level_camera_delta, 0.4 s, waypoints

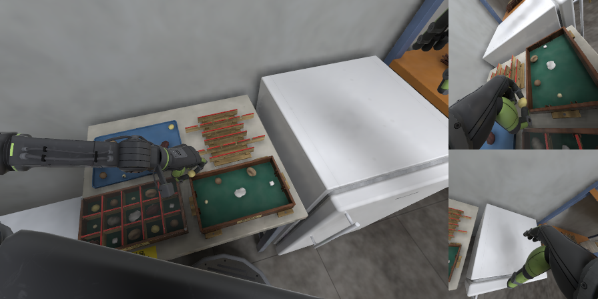R 345 216 316, 0 100 0, 20 0 98, 96, tips 15 -12 123, 21 106 124, 4 106 125, -13 107 122, -28 104 102. L -98 590 303, 2 100 2, -81 3 -59, 10, tips 17 -28 106, 18 -63 108, 6 -44 72, -10 -40 65, -21 -39 58. Base. Head 12 56. Camera 659, 0 83 56, 100 0 0

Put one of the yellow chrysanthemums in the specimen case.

R501500500500500500500 L646501454500507499499t500500500i500501500m500500501r500500500l501500501 B500500500
